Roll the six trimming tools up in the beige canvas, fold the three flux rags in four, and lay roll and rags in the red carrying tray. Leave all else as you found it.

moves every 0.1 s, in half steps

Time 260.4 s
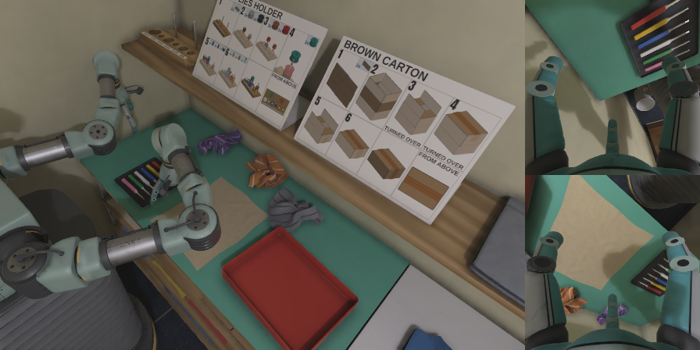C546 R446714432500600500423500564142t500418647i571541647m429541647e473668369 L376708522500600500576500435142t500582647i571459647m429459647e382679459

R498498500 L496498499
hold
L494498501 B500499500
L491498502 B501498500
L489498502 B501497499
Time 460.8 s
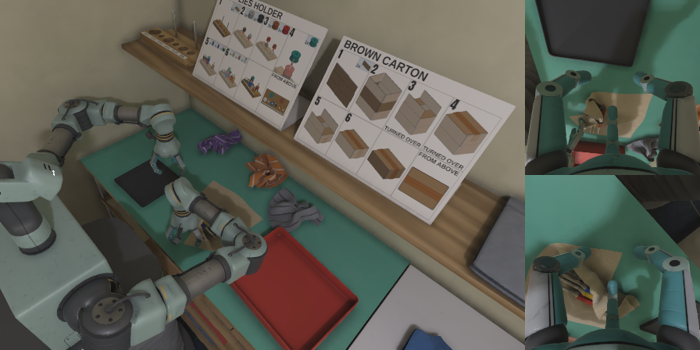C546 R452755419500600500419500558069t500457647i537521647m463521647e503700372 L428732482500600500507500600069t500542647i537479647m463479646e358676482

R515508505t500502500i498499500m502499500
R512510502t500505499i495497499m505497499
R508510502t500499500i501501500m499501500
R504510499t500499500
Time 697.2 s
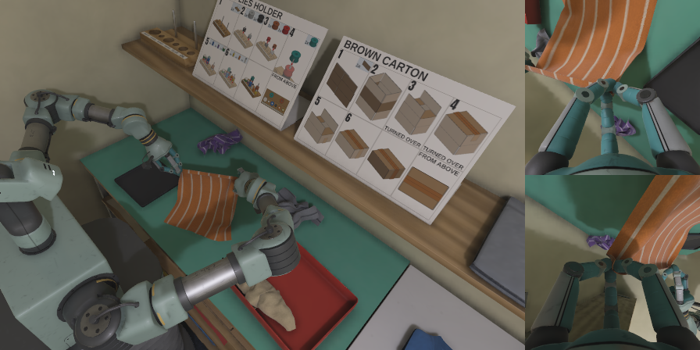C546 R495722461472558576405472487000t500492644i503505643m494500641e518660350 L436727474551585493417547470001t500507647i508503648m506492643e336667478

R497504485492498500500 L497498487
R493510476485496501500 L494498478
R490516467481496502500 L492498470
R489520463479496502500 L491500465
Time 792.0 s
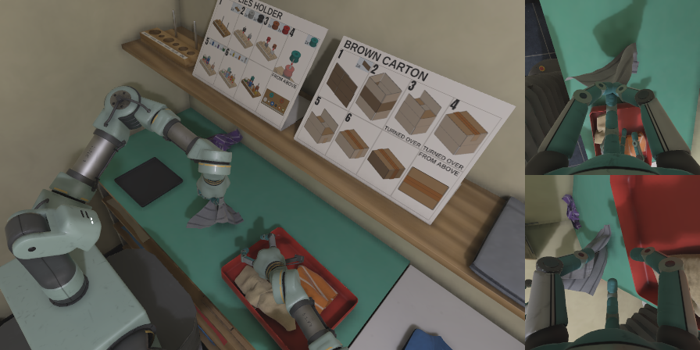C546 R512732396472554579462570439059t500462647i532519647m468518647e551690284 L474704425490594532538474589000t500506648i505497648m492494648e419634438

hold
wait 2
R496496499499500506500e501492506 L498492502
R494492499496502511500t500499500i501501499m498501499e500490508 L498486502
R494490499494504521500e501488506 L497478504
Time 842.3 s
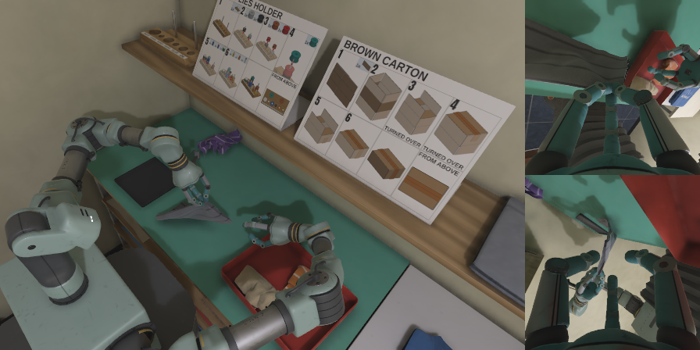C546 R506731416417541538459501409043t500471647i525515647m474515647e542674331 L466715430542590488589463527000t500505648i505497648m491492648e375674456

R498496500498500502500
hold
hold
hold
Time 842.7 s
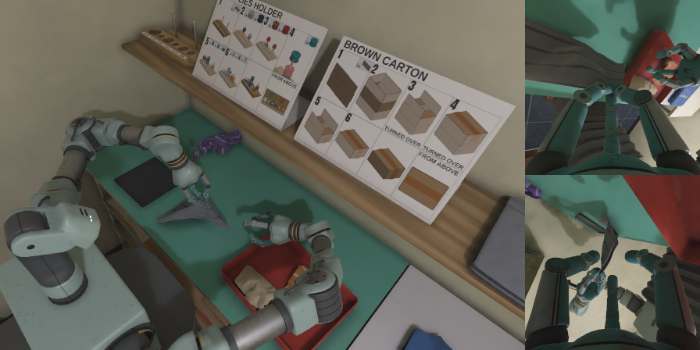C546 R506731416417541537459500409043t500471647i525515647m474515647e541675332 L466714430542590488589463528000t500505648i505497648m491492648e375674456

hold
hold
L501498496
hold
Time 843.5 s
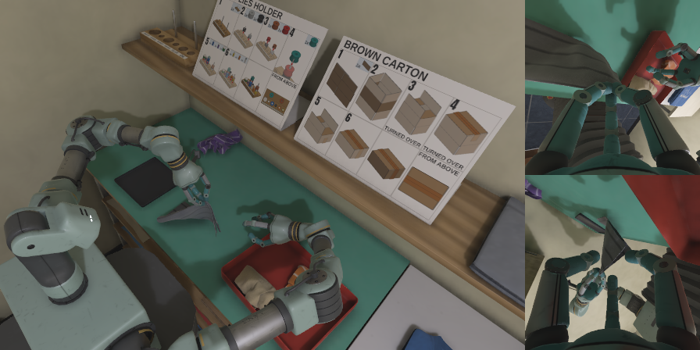C546 R506731416417541537459500409043t500471647i525515647m474515647e541675332 L466714430542590488589463528000t500505648i505497648m491492648e375674456

hold
hold
hold
hold
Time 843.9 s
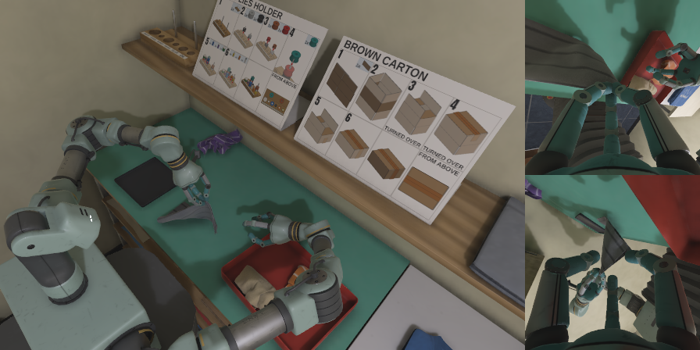C546 R506731416417541537459500409043t500471647i525515647m474515647e541675332 L466714430542590488589463528000t500505648i505497648m491492648e375674456

hold
hold
hold
hold
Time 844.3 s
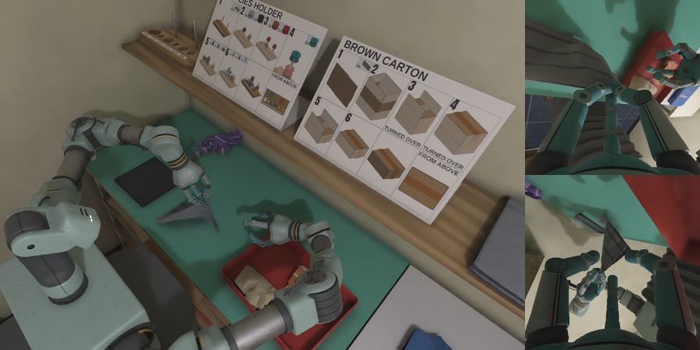C546 R506731416417541537459500409043t500471647i525515647m474515647e541675332 L466714430542590488589463528000t500505648i505497648m491492648e375674456

hold
hold
hold
R486498487500508498500
R470498475499516496500
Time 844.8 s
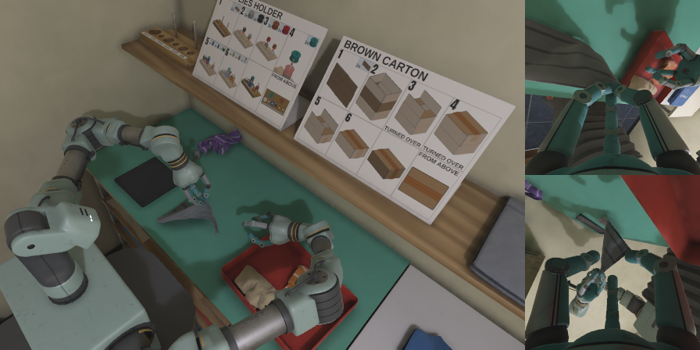C546 R505731416418542539458500409043t500471647i525515647m474515647e542674331 L466714430542590488589463528000t500505648i505497648m491492648e375674456

R447498460495528495500
R431500451493536492500
R423502449493540492500
R424504453494542491500 L498498498
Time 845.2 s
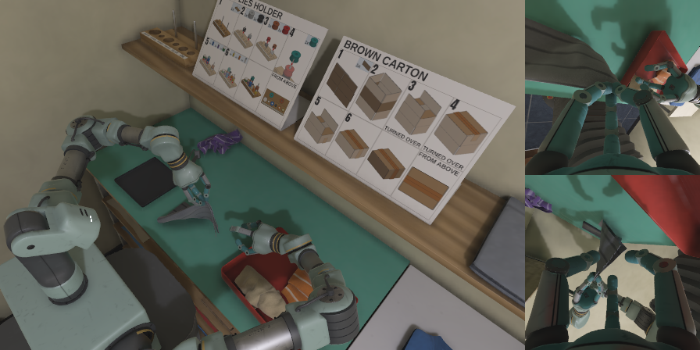C546 R495732409428546552441499419043t500471647i525515647m474515647e547669320 L466714430542590488589463528000t500505648i505497648m491492648e375674456

R428506463494540491500
R434508472494540491500
R446510485495538493500
R454510495495536493500
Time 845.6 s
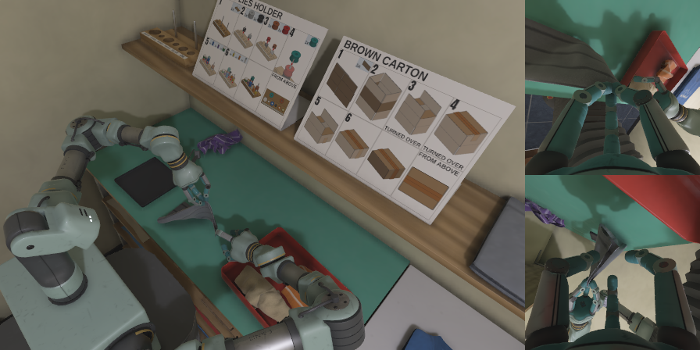C546 R485734406444551565424500434043t500471647i525515647m474515647e548666315 L466714430542590488589463528000t500505648i505497648m491492648e375674456

R462514504495532495500
R465516511497530495500
R468520516497528495500e491536535
R468522518497526495500
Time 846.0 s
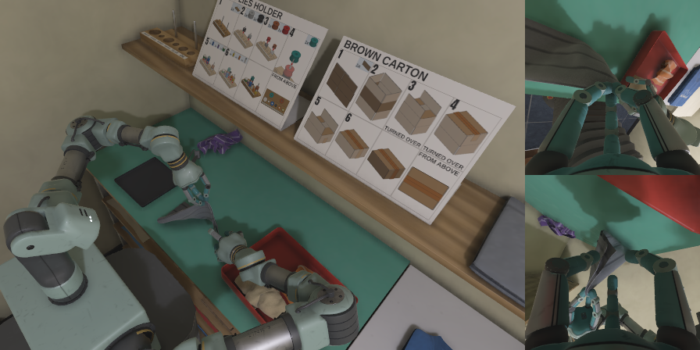C546 R480737408456554572415500448043t500471647i525515647m474515647e547669319 L466714430542590488589463528000t500505648i505497648m491492648e375674456

R472520517496522497500
R477514514498516498500
R486508507498510500500
hold
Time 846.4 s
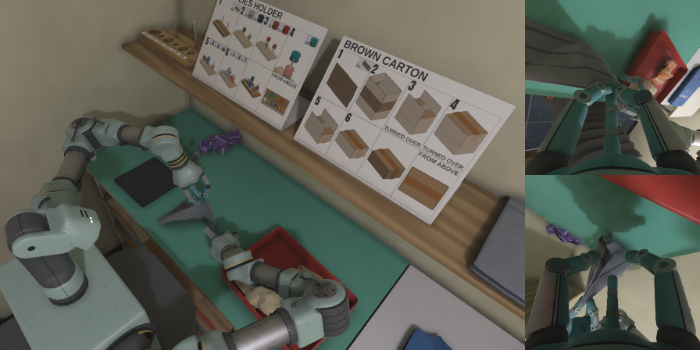C546 R477740411463556574410500456043t500471647i525515647m474515647e545674325 L466714430542590488589463528000t500505648i505497648m491492648e375674456

hold
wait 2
R500498502
R497500505
R494502511
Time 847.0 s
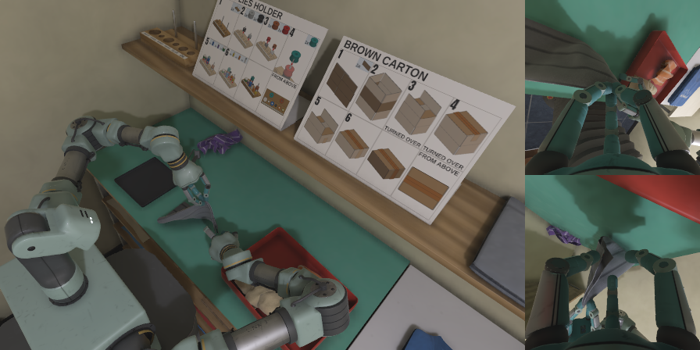C546 R477740411464556575410500456043t500471647i525515647m474515647e544674326 L466714430542590488589463528000t500505648i505497648m491492648e375674456

R490502516
R490502518
R490502520
R492504521
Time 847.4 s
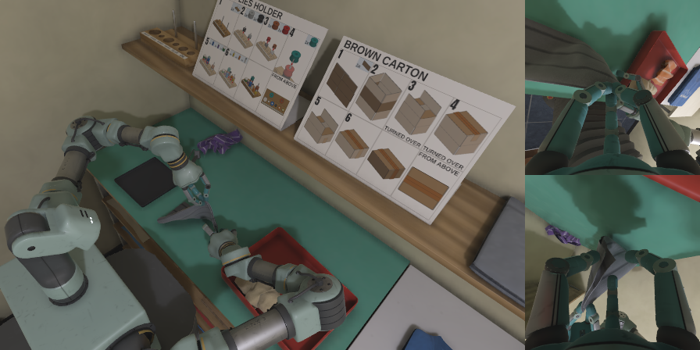C546 R475741414464556574410500456043t500471647i525515647m474515647e543675329 L466714430542590488589463528000t500505648i505497648m491492648e375674456

R490504518
R492504517
R494502511
hold
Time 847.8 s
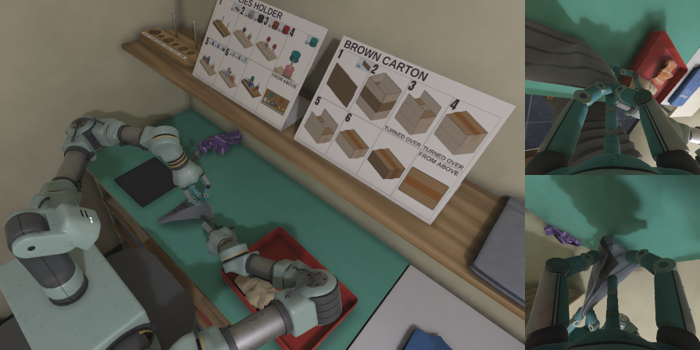C546 R474742417464556574410500456043t500471647i525515647m474515647e542676332 L466714430542590488589463528000t500505648i505497648m491492648e375674456

R498498502
hold
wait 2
R504498499t500502499i498499499m502499499
R506498501t500508498i491494497m509495497
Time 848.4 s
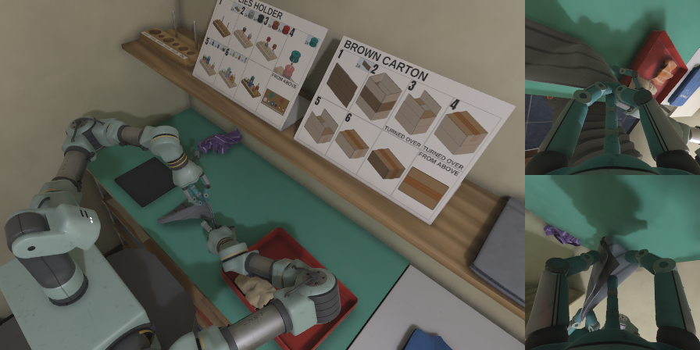C546 R474742418464556574410500456042t500471647i525515647m475515647e541676332 L466714430542590488589463528000t500505648i505497648m491492648e375674456

R510496502t500504500i497498500m503498500
R510496502t500504501i497498501m503498501
Rt500503501i498499501m502499501
R504498499t500505500i496498500m504498500
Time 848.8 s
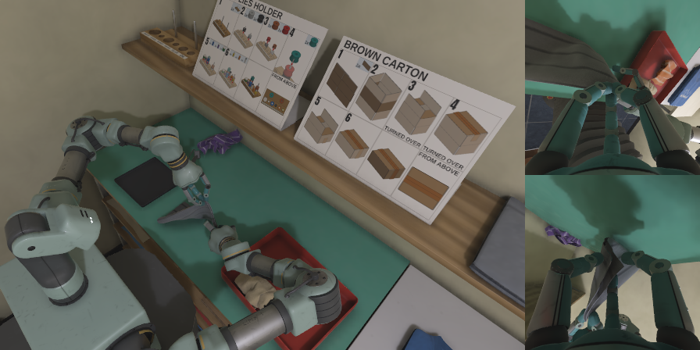C546 R475742419464556574410500456030t500477647i520511647m480512647e542676332 L466714430542590488589463528000t500505648i505497648m491492648e375674456

Rt500503499i496498499m504498499
Rt500512495i485491493m515491493
Rt500501500i499499500m501499500
Rt500504499i495497498m504497498
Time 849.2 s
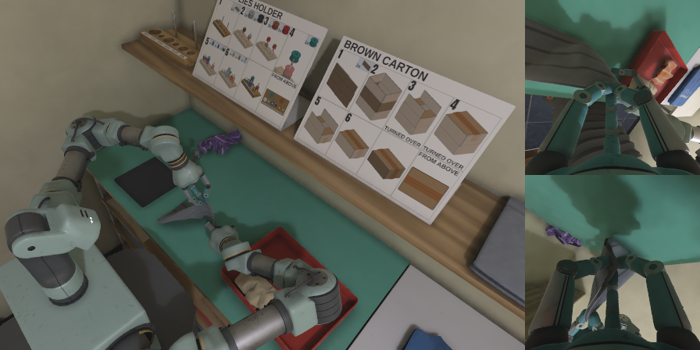C546 R476742419464556574410500456010t500486644i510506643m489506643e542676332 L466714430542590488589463528000t500505648i505497648m491492648e375674456

Rt500495502i506504503m494503503
Rt500502501i500500502m500500502
hold
Rt500503501i497499501m502499501
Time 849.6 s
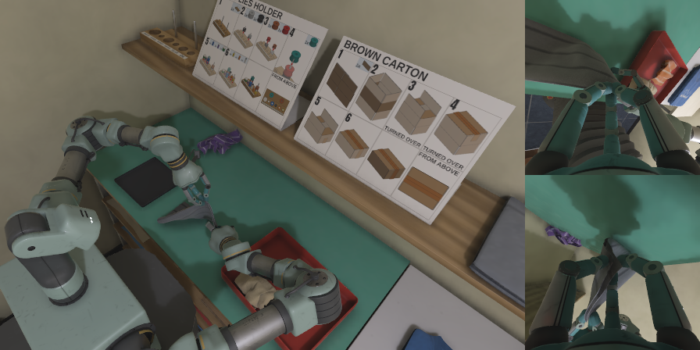C546 R476742419464556574410500456014t500486646i513507646m487507646e542676332 L466714430542590488589463528000t500505648i505497648m491492648e375674456

Rt500504500i496498500m504498500
Rt500504500i496498500
Rt500505500i496497500m504498500
Rt500504500i496497500m504498500
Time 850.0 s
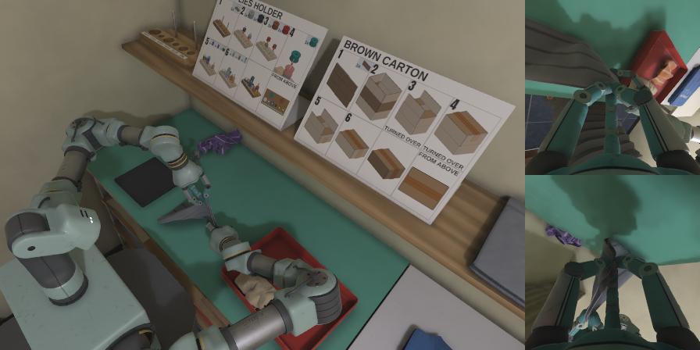C546 R476742419464556574410500456006t500489647i509505647m490506647e542676332 L466714430542590488589463528000t500505648i505497648m491492648e375674456

Rt500505500i495497500m504498500
Rt500506499i494497499m505497499
Rt500505499i493496499m506496499
Rt500502499i492495498m504497499
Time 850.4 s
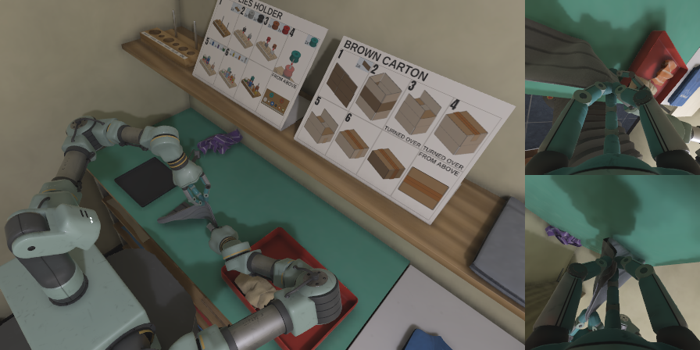C546 R476742419464556574410500456004t500490649i507505649m491506648e542676332 L466714430542590488589463528000t500505648i505497648m491492648e375674456

Rt500512494i486491491m513492492
Rt500523487i475484480m524485482
Rt500531479i466479467m533480469
Rt500531479m533480470
Ri470479469
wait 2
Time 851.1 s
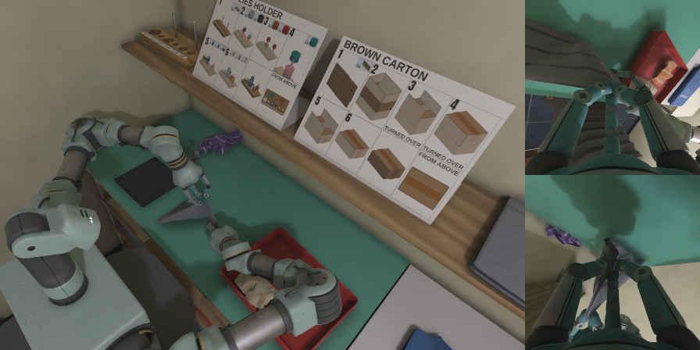C546 R476742419464556574410500456000t500491648i503505647m492505648e542676332 L466714430542590488589463528000t500505648i505497648m491492648e375674456

R504486493498500498500 L501490496498500498500
R508474489495498495500 L499482496497502493500
R514456482489496492500 L499470494495506487500
R517442477484492488500 L499464494493510482500
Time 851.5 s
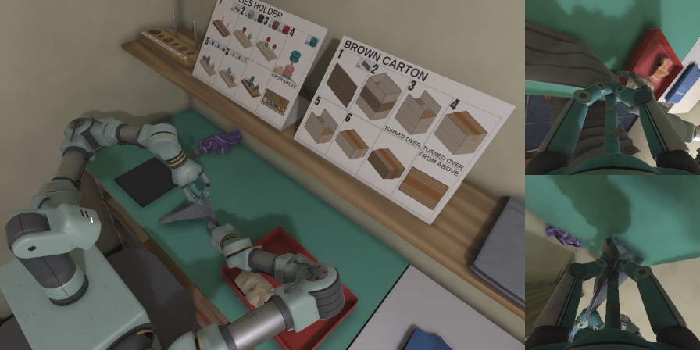C546 R477738417464559572411501455000t500491648i503505647m492505648e541669332 L466712430545588485587459527000t500505648i505497648m491492648e374674456

R520432473482492486500 L500458492492512480500
R522428472481492486500 L500458492492512478500
R522428472481492486500 L502458492492512478500
R524428472481492486500 L502458490492512478500
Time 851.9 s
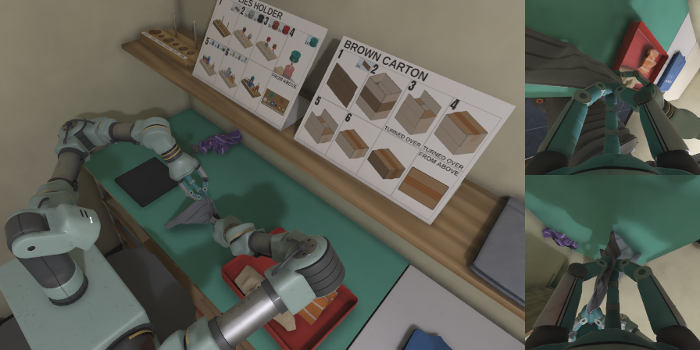C546 R480727413466569563413503450000t500491648i503505647m492505648e534644332 L467705429554581478584450523000t500505648i505497648m491492648e369676456

R522428474481492486500 L504458491492512480500
R522428474482492486500 L502460490492512480500
R519436477484492487500 L502466490493510482500
R516444481486494489500 L502470490495508485500
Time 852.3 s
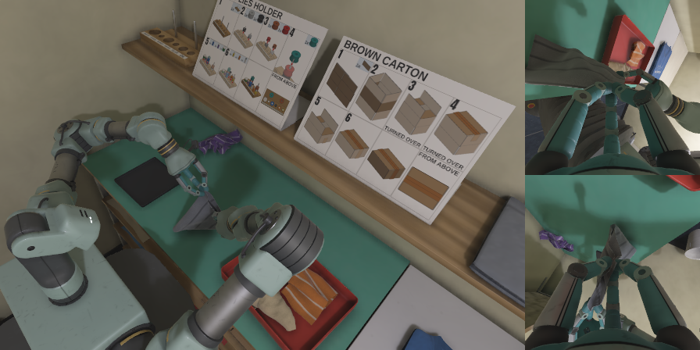C546 R484717409469578555416504446000t500491648i503505647m492505648e519621331 L467699427561574471579442520000t500505648i505497648m491492648e366677455

R512452484488494491500e436436495 L504474493495508487500
R514450482488494491500e454450486 L504474493495508485500
R516444481486494489500e462456478 L506470491493510482500
R519436477482492486500e456454475 L507466487492510480500
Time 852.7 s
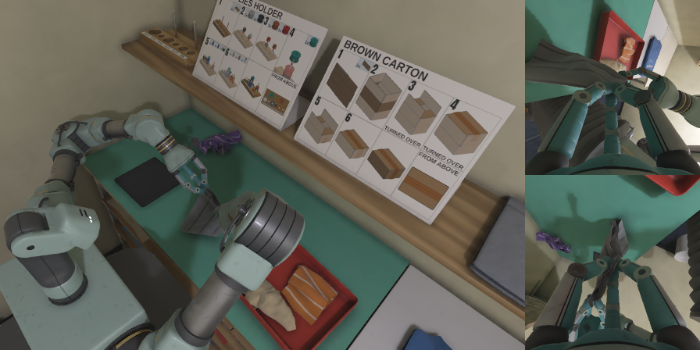C546 R486709406471583548418504443000t500491648i502505647m492505648e510611329 L468695426566567466575436518000t500505648i505497648m491492648e364678455

R519430475481492484500e454456474 L505462487492512480500
R519426477481492484500e458460475 L505462487492512480500
R517424477481492484500e468468475 L507462487492512478500
R517422479481492486500e476476477 L509462486492512478500
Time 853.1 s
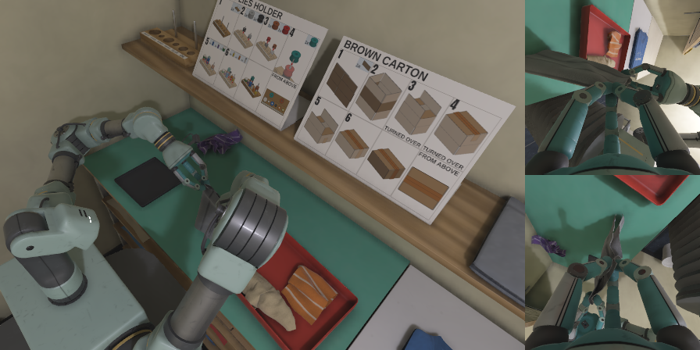C546 R489699403476589539421505439000t500491648i502505647m492505648e503604324 L469689425570559459569430517000t500505648i505497648m491492648e363680454

R516418481479490483500e482482480 L509462486491514476500
R514414481479490483500e487488485 L509460486491514476500
R514416481479490483500e494492491 L509462486491514476500
R515426479482492486500e506498489 L510466484492510480500
